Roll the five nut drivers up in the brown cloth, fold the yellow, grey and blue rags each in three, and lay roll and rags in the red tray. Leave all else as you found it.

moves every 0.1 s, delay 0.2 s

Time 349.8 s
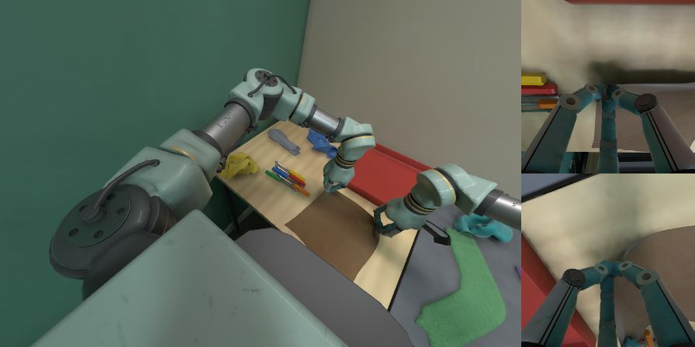C551 R600637305500600499400500500000t500499647i503509647m487506644e625555242 L564635341499600501598501478000t500506648i508494649m494497648e499550350

R509507511500505499500 L505509507500495500500
R508507509500505499500 L505508506500496499500
R507506508 L504507505500496499500
R504503504501502500500
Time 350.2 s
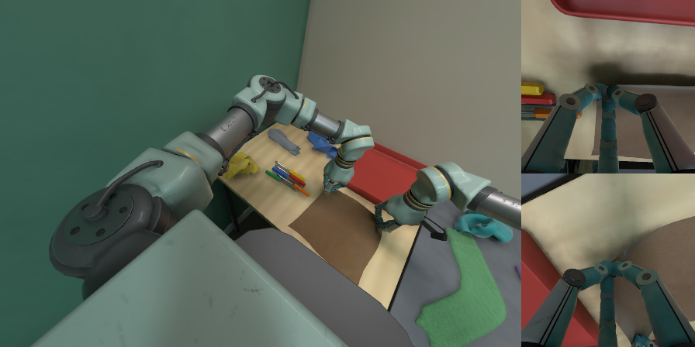C551 R604640309500600500400500507000t500499647i503509647m487506644e624557245 L567639344499600500599501484000t500506648i508494649m494497648e501553349

L500500501501499500500
hold
hold
hold
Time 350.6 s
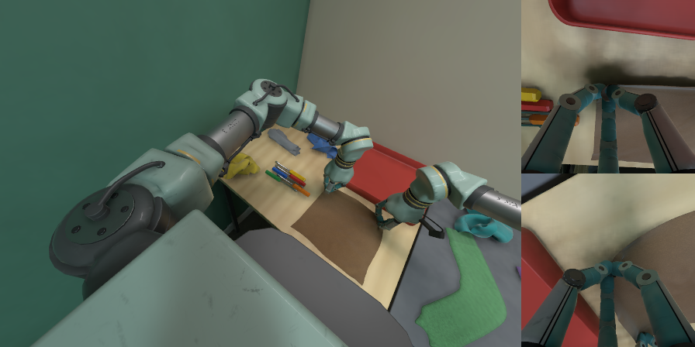C551 R606641311500600500400500509000t500499647i503509647m487506644e623559246 L568641345500600501599500487000t500506648i508494649m494497648e502555348

L499499500
R500500500 L500500501
R500501500 L501501501
R501502501 L501503502
R501503501 L502504503
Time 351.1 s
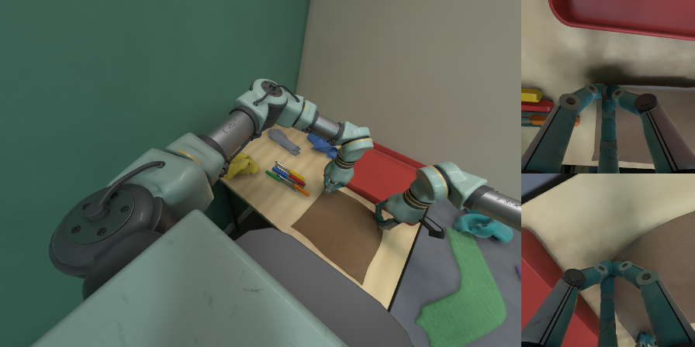C551 R606641311500600500400500509000t500499647i503509647m487506644e623559246 L568641346500600501599500486000t500506648i508494649m494497648e502555349

R502503501 L502505504
R501503501 L502504503
L501503502
R500500500
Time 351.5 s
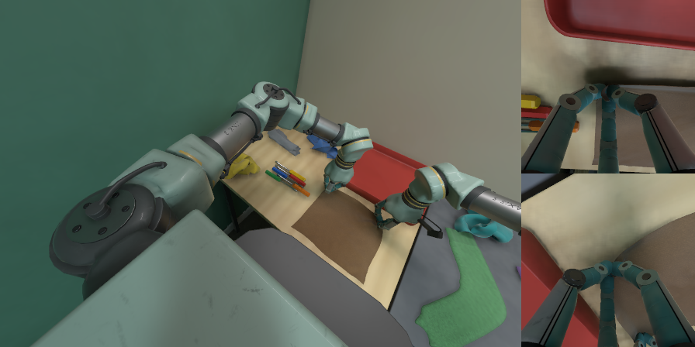C551 R606643312500600500400500509000t500499647i503509647m487506644e623560247 L569643347500600501599501486000t500506648i508494649m494497648e503556348

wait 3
Rt500508495i490490492m505498498 Lt500490494i485510490m513506492
Rt500496498i501496496m500501500 Lt500501497i496504494m502500496
Rt500484500i513503499m494505502 Lt500515500i508496497m490493499
Rt500475502i517506500m492506503 Lt500515499i513493497m486491499
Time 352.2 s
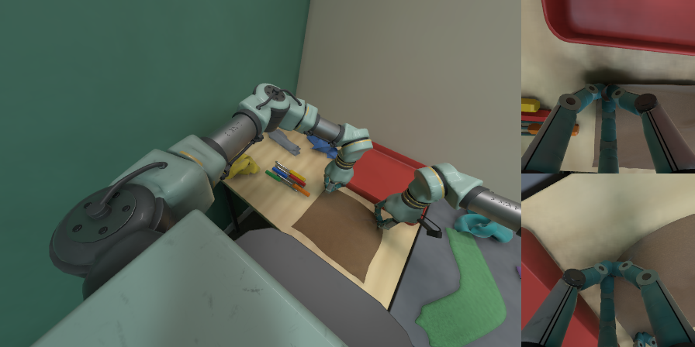C551 R607643312500600500400500509001t500499647i503509647m487506644e622560247 L569643348500600501599500486000t500506648i508494649m493497648e504557348

Rt500481501i517505501m492506503 Lt500517500i514492499m484490500
Ri510503501 Lt500508499i509495500m491495500
Rm498501500 Lt500503500i503498501
Lm500500501
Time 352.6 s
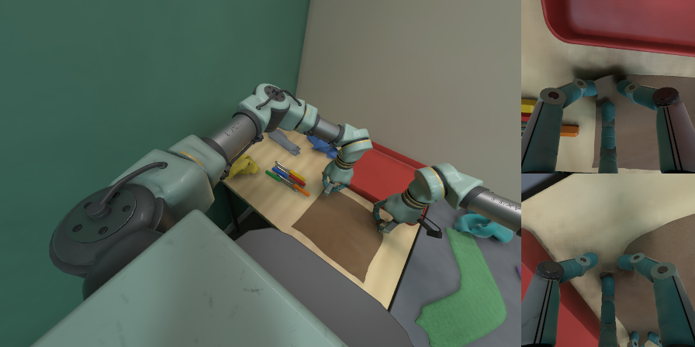C551 R607643312500600500400500509031t500476648i519512646m480512647e622560247 L569644348500600501599501486029t500523646i519489646m480489646e504557348

hold
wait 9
R499494499t500497500i503501500m497502501 L498494501500499500500t500502500i502499500m498499500
R500489498500499500500 L496490503500498500500
R500480496500495500500m498501500 L493483506500495500500
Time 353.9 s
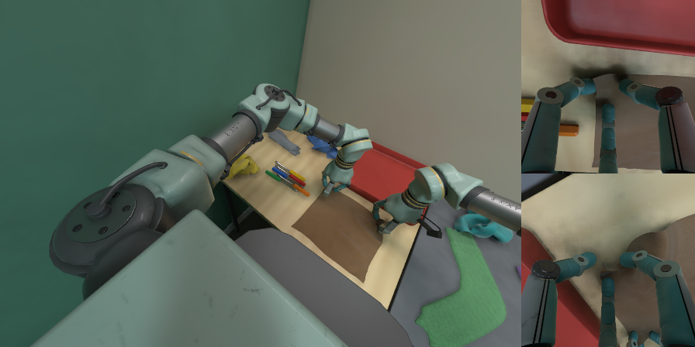C551 R607643312500600500400500509034t500475647i521513647m479512646e622560247 L569644348500600501599501486032t500524647i521488647m479488647e504557348

R501476493500492500500 L489480508500493499500
R500475489500487500500 L485479509501491498500
R501478485500483500500 L482482508502491498500
R501482482499481500500 L481486506502490498500
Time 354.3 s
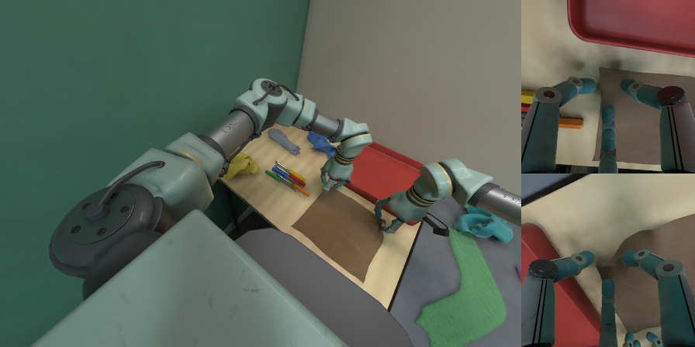C551 R607638311500600500400500504039t500472647i524514647m476514647e623557245 L567639349500600501600500491036t500526647i522487647m477487647e501554349

R501484481499480500500 L481488506502490498500
R502486481500480500500 L481490505501490497500
R501486482500480500500 L481490505501490497500
R502487482500480500500 L481490505502490497500
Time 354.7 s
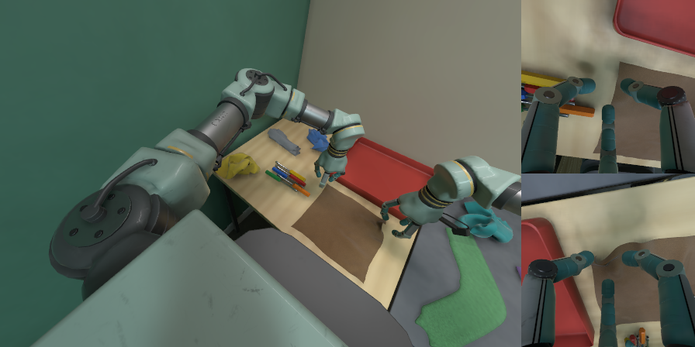C551 R608631305500600500402500482039t500472647i524514647m476514646e627551241 L561634353502600503600497503036t500526647i523487647m477487647e493550352

R501486482499480500500 L482489505502491498500
R501486481500480500500 L482490505502491498500
R501486482500481500500 L482490505502491498500
R501488483500483500500 L483491504502491498500
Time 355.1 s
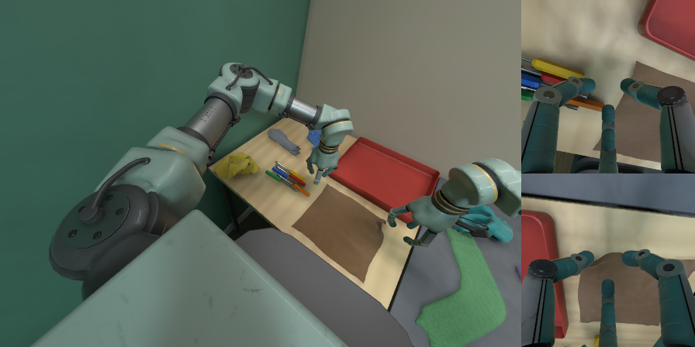C551 R609627299500600500409500458039t500472647i524514647m476514646e629546235 L555631355506600506599494515036t500526647i523487647m477487647e485548355

R501489486499485500500 L486492503501493498500
R500492489499489500500 L489494502501495499500
R501494493500492500500 L492495502501496499500
hold
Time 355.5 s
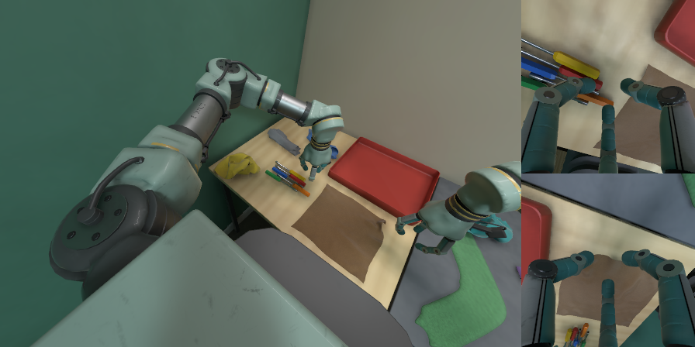C551 R609623293500600500421500439039t500472647i524514647m476514646e631543230 L549628357507599509596491526036t500526647i523487647m477487647e478547357

R500498498
hold
hold
Le504495499
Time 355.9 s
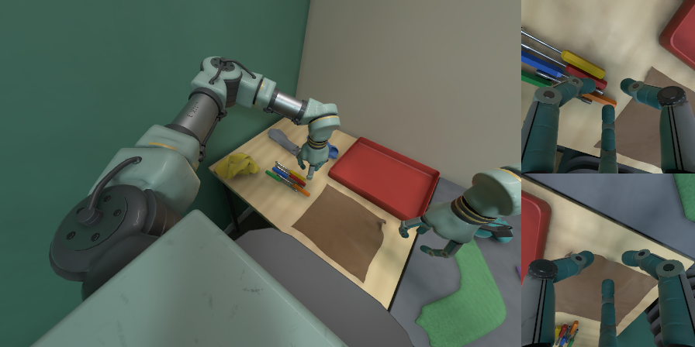C551 R610621292500600500425500433039t500472647i524514647m476514646e632541228 L547627357508599510595490529036t500526647i523487647m477487647e476546357

Le509483497
Le513474495
Le514473494
Le515474493
Le518473491
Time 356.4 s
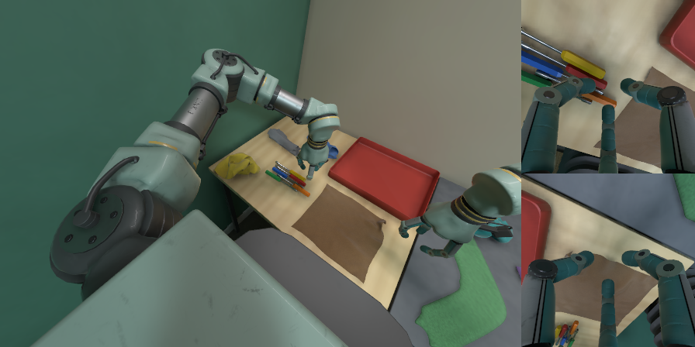C551 R610621292500600500425500434039t500472647i524514647m476514646e632541228 L547627357508599510595490529036t500526647i523487647m477487647e477541356

Le519474490
Le519475489
Le515482491
hold
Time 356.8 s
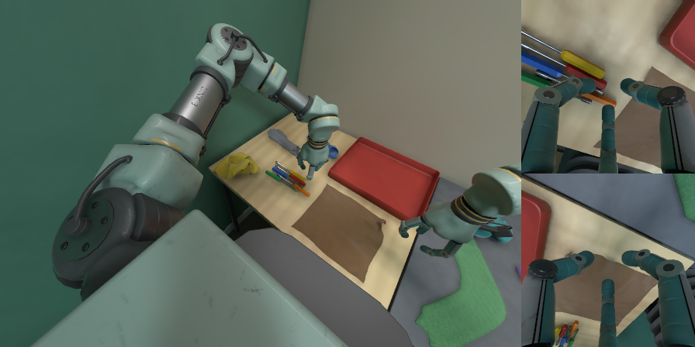C551 R610621292500600500425500434039t500472647i524514647m476514646e632541228 L547627357508599510595490529036t500526647i523487647m477487647e483531353

hold
hold
L495499499500498499500
L490500499500497499500e489507505
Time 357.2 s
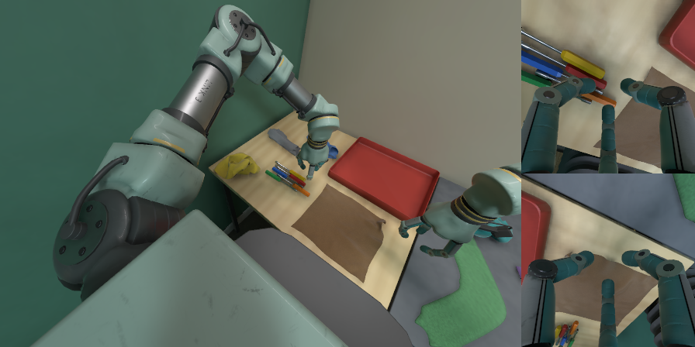C551 R610621292500600500425500434039t500472647i524514647m476514646e631541228 L547627358508599510595490529036t500526647i523487647m477487647e486525351

L483500500500494498500e479509508
L476500501500491497500e469514511
L468500502501487495500e458516512
L462501502501485494500e448522512
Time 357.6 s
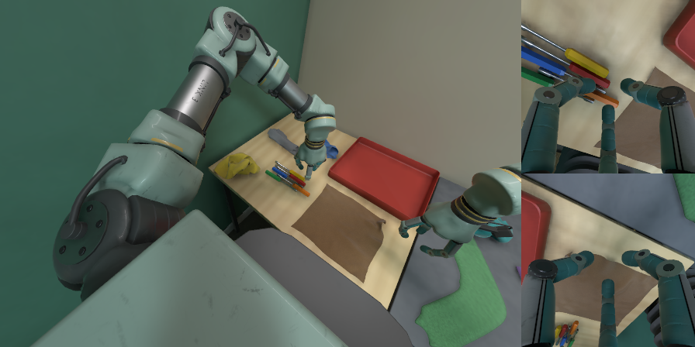C551 R610621292500600500425500434039t500472647i524514647m476514646e631541228 L545627357509599510594488532036t500526647i523487647m477487647e482526352

L458502502502483494500e443526510
L457502502502482494500e443527506
L456501502502482494500e442526502
L456502502501482493500
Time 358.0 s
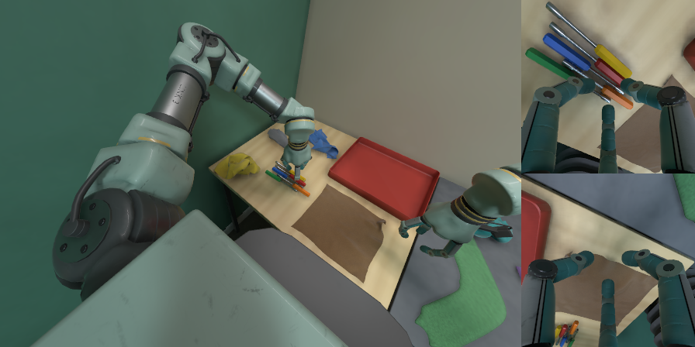C551 R610621292500600500425500434039t500472647i524514647m476514646e632542228 L532628358513598513586482548036t500526647i523487647m477487647e464533356

L457503502501483494500
L462507503501484494500
L473513504501488496500
L486519505501493498500
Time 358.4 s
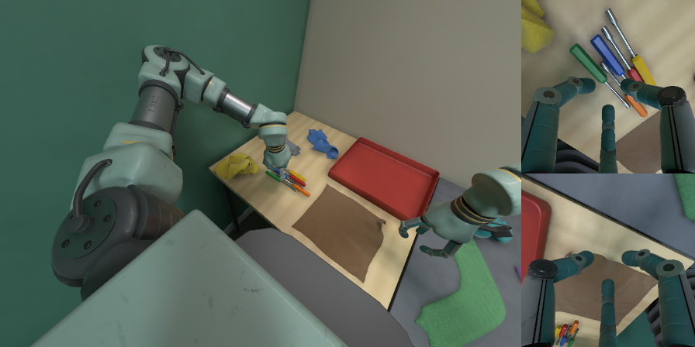C551 R610622292500600500425500434039t500472647i524514647m476514646e632542228 L517629360518597519571474565036t500526647i523487647m477487647e443541355

L497518504
L502514502
L502506500
hold
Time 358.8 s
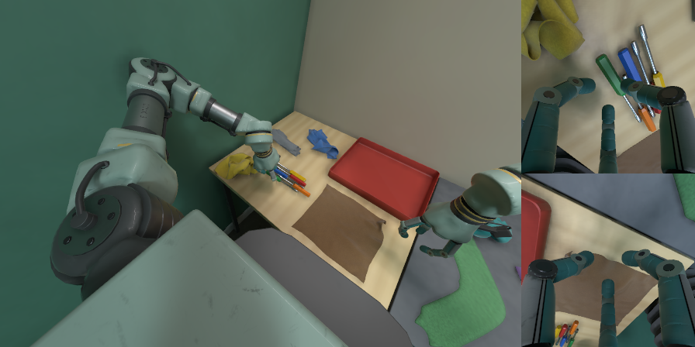C550 R607618293500600500425500434039t500472647i524514647m476514646e629538229 L508632364519596521563471572036t500526647i523487647m477487647e434543358

R499498498
hold
hold
L501503500
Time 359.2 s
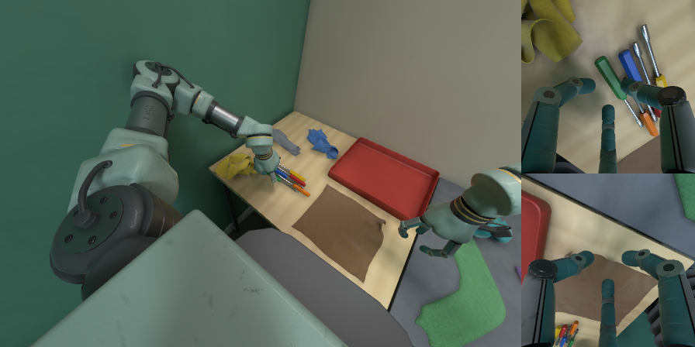C551 R610622292500600500425500434039t500472647i524514647m476514646e632542228 L511637362519596522563471573036t500526647i523487647m477487647e437547354

L502507501
L502511502
L503512503
L502511503e508506502
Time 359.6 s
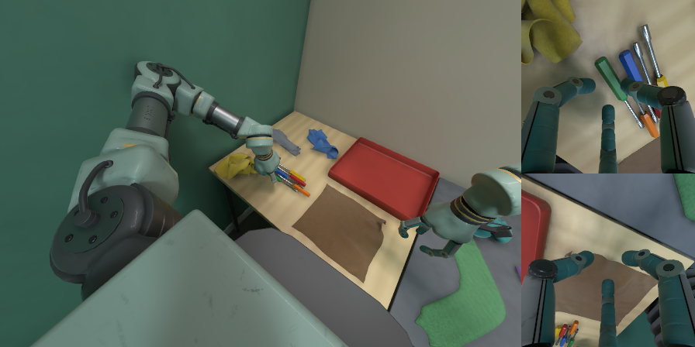C551 R610622292500600500425500434039t500472647i524514647m476514646e632542228 L511638362519596522563471573036t500526647i523487647m477487647e438548355

L502509502e507505502
L501505501e506503502
Le504501501
hold
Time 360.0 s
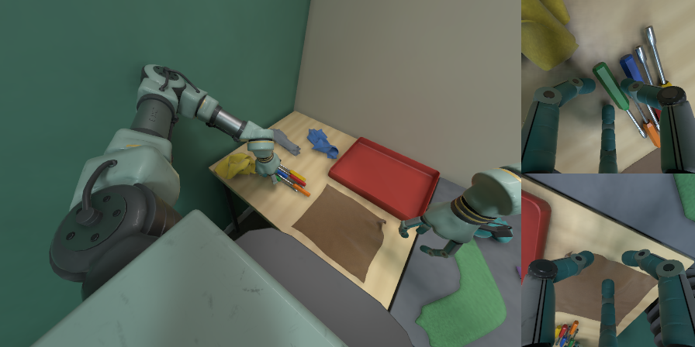C551 R610621292500600500425500434039t500472647i524514647m476514646e632542228 L512642364519596522563471572036t500526647i523487647m477487647e440550355

hold
hold
Lt500496500i496502500m504502500
Lt500495500i496503500m505502500
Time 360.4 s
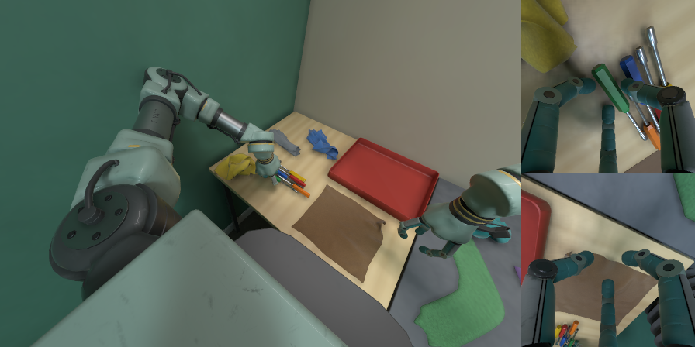C551 R610622292500600500425500434039t500472647i524514647m476514646e632542228 L512644364519596522563471572036t500526647i522487647m477487647e440551355

Lt500495500i496503500m505502500
Lt500495500i495503500m505503500
Lt500495500i495502500m505503500
Lt500499500i495502500m505503500
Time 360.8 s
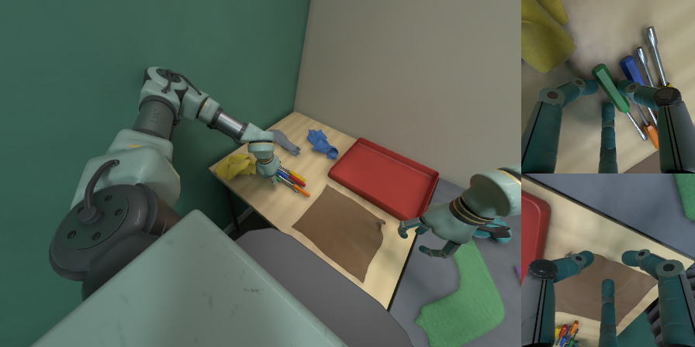C551 R610622292500600500425500434039t500472647i524514647m476514646e632542228 L512644364519596522563471572027t500521647i519489647m481489647e440551355

Lt500501500i495503500m505503500
Li495504499m506504499
Li495504499m506504499
Lt500499499i495504499m506504499
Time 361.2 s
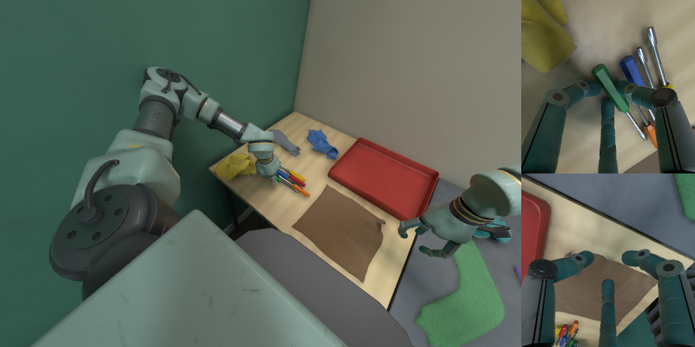C551 R610622292500600500425500434039t500472647i524514647m476514646e632542228 L512644364519596522563471572021t500520647i515491647m485491648e440551355

Li495503500m505504499
Lm506504499
Li495503500m506504499
Lm503502499
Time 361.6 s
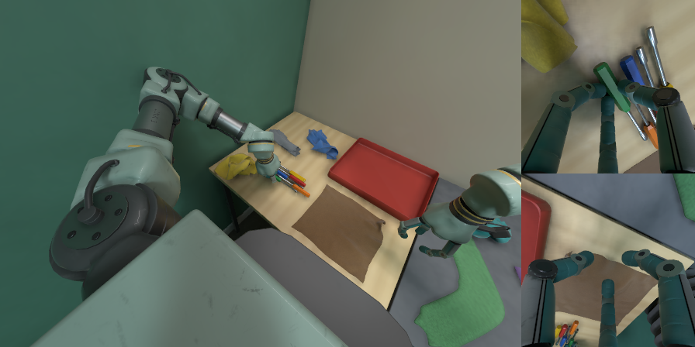C551 R610622292500600500425500434039t500472647i524514647m476514646e632542228 L512644364519596522563471572014t500522647i509494647m491494647e440551355

Lt500493497i493504495m507505495
Lt500488495i488507491m512508491
Lt500485494i484509488m516510488
Lt500486494
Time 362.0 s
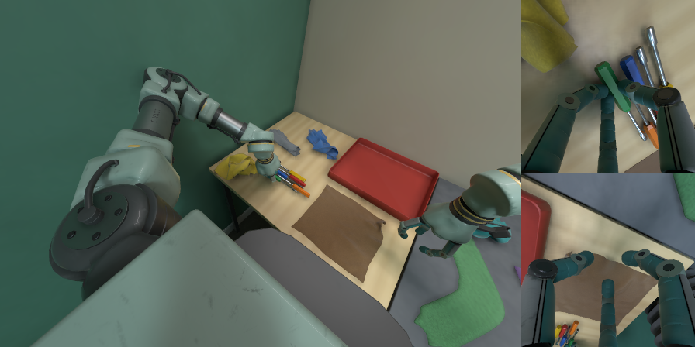C551 R610622292500600500425500434039t500472647i524514647m476514646e632542228 L512644364519596522563471572009t500522647i507496647m493496647e440551355

hold
hold
hold
hold
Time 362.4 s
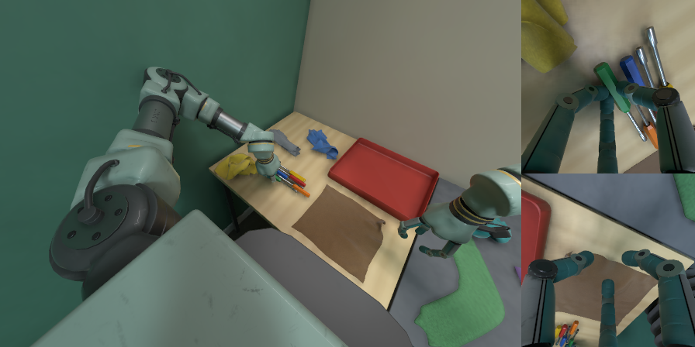C551 R610622292500600500425500434039t500472647i524514647m476514646e632542228 L512644364519596522563471572007t500520646i506495646m495495646e440551355

L499496498
L499492498
L499488498
L499486497
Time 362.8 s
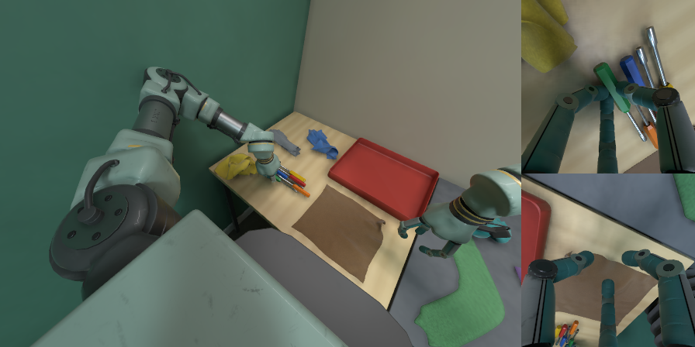C551 R610622292500600500425500434039t500472647i524514647m476514646e632542228 L512644364519596522563471572007t500519646i506495646m495495646e440551355

L499487497
L499489498
L499493498
hold
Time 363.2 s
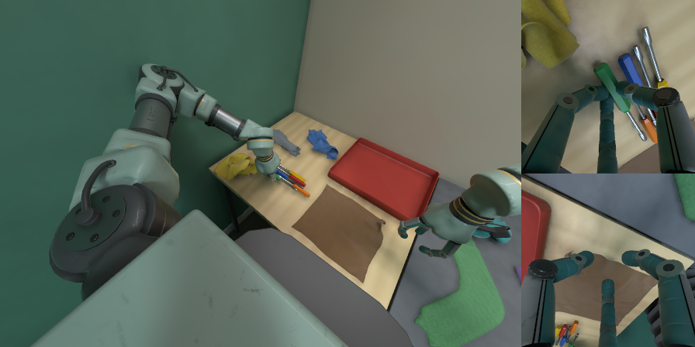C551 R610622292500600500425500434039t500472647i524514647m476514646e632542228 L511640363519596522563471572007t500520646i506495646m495495646e439549355

hold
hold
L503497496
L507496492
L514495485
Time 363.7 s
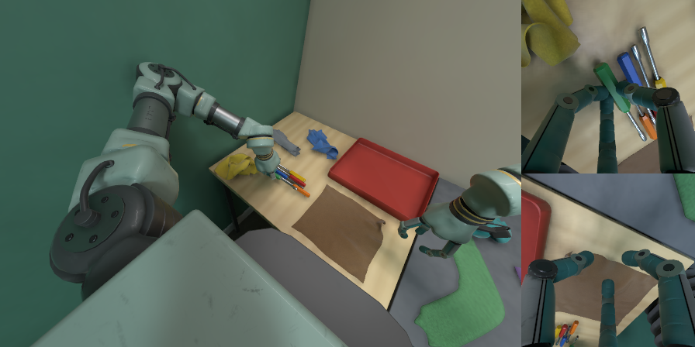C551 R610622292500600500425500434039t500472647i524514647m476514646e632542228 L511639363519596522563471573007t500520646i506495646m495495646e438548355

L519494480e525497505
L526492473e533496506
L530491468e539496506
L535491464e547498505
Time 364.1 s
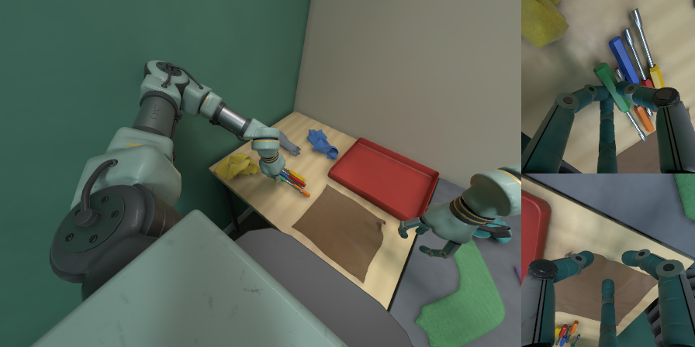C551 R610622292500600500425500434039t500472647i524514647m476514646e632542228 L517637358519596522563471572007t500520646i506495646m495495646e443548356

L537494462e551499504
L538498461e556503501
L538500461e557504498
L538502462
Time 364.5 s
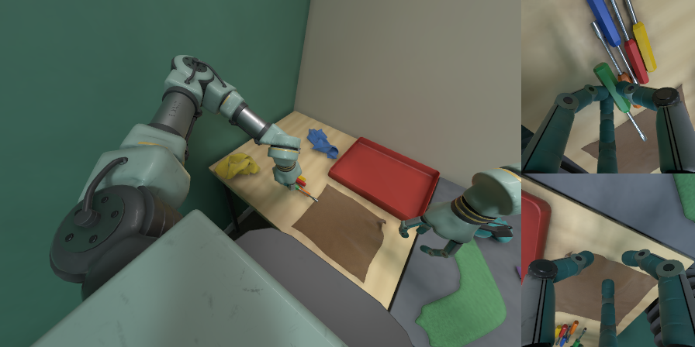C551 R610621292500600500425500434039t500472647i524514647m476514646e632541228 L529634346519596522563471572007t500520646i506495646m495495646e458546358

L538502462500500499500
L538501463
L538501462
L537502464
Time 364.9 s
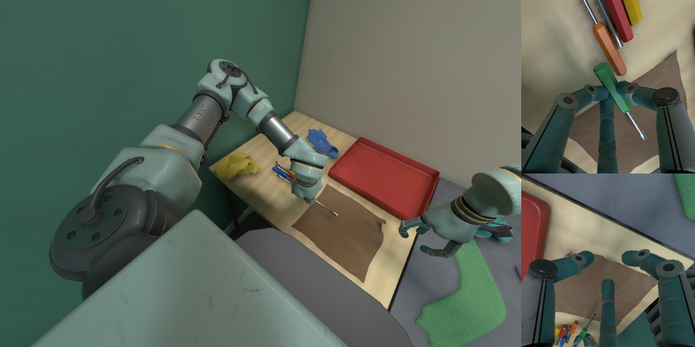C551 R610621292500600500425500434039t500472647i524514647m476514646e632541228 L543635332519596522562471572007t500520646i506495646m495495646e478548357

L534504465e548508482
L527509472500501500500
L520513479
L511515488
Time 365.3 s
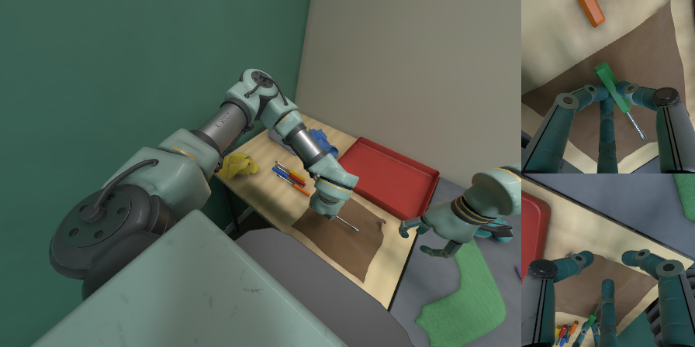C551 R610621292500600500425500434039t500472647i524514647m476514646e631541228 L556637320519596522563471572007t500520646i506495646m495495646e496551351

L506512493
hold
L500502499500500499500
L499499500
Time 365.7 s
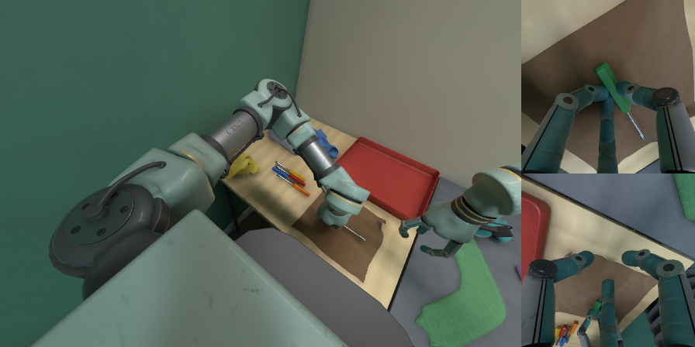C551 R609621292500600500425500434039t500472647i524514647m476514646e631541228 L561642315519596522563471572007t500520646i506495646m495495646e504555348

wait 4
L498498500
hold
hold
hold
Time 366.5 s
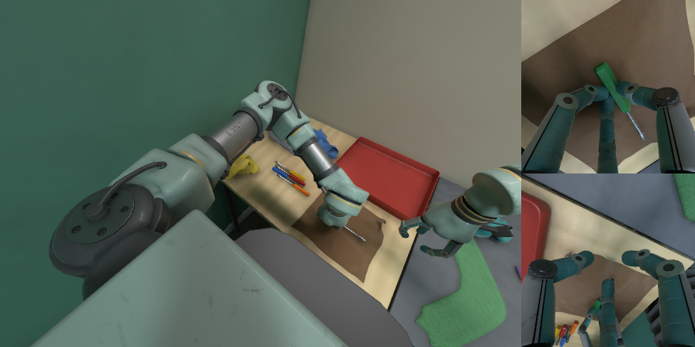C551 R609621292500600500425500434039t500472647i524514647m476514646e631541228 L561642315519596522563471572007t500520646i506495646m495495646e504556347

Li486510490
Lt500492496i493506493m507506493
Lt500500499i506498498m494498498
Lt500506501i516493500m484493500
Lt500507501i516493501m483493501
Lt500506501i514493502m484493502
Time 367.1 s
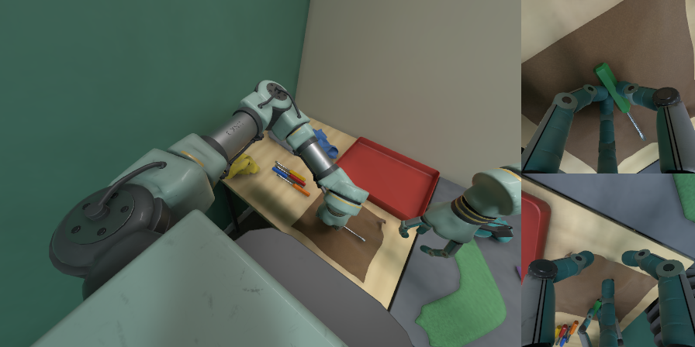C551 R609621292500600500425500434039t500472647i524514647m476514646e631541228 L561642316520596522563471572009t500520645i506494645m494494645e504556348

Lt500502500i506497501m493497501
Lm498499500
hold
Lm501500500
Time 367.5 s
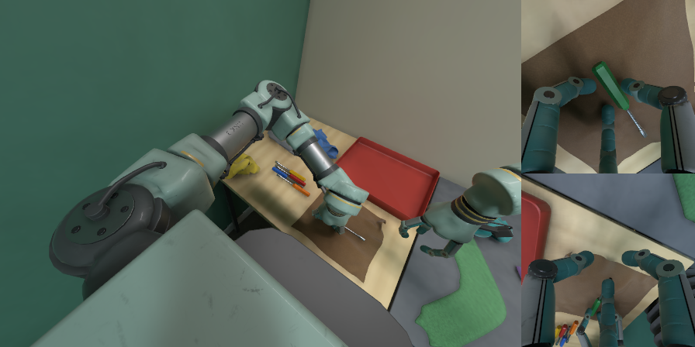C551 R609621292500600500425500434039t500472647i524514647m476514646e631541228 L561642316520596522563471572037t500527646i522487646m476487647e504556348

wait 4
L498494499
L497489499
L493482501
L488478506
L481481517
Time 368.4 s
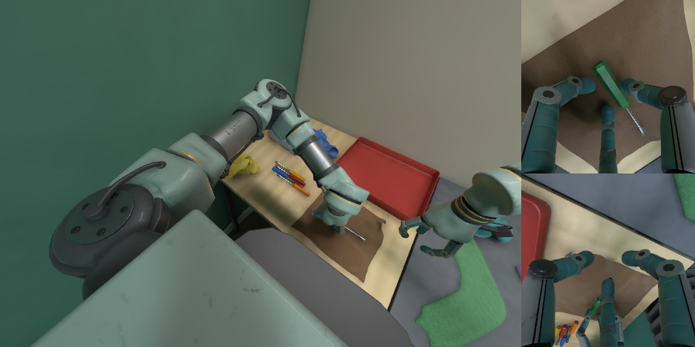C551 R609621292500600500425500434039t500472647i524514647m476514646e631541228 L560640315520596522563471572037t500526646i523487646m477487647e504555348

L475487528
L471493535e457490517
L470494538
L471495538
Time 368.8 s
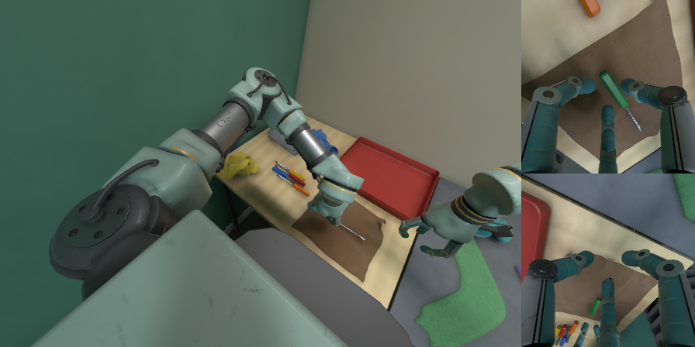C550 R609621292500600500425500434039t500472647i524514647m476514646e631541228 L555634321520596522563471572037t500526646i523487646m477487647e496550352

L472498536
L476502532
L481507527
L487510519
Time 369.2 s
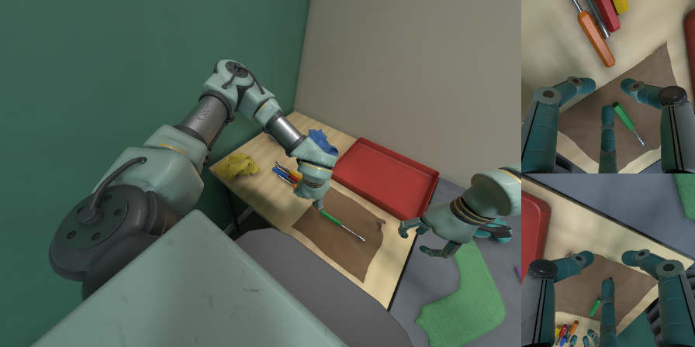C551 R610622292500600500425500434039t500472647i524514647m476514646e632542228 L545634334520596522563471572037t500526646i523487646m477487647e480547356

L491509512
L496505505500501500500
L498501501
L499499499
